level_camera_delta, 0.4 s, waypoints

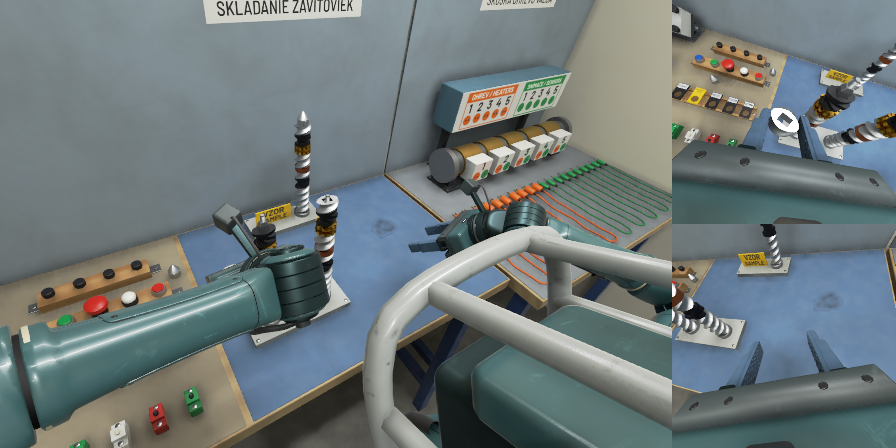R 223 506 567, -60 64 48, 63 0 78, 62. L -117 410 360, -46 65 61, 81 1 59, 39. Base. Camera 651, 5 64 76, 100 -7 0

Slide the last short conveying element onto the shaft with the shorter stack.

R500500500500500500500 L553470527501465500461 B500500500
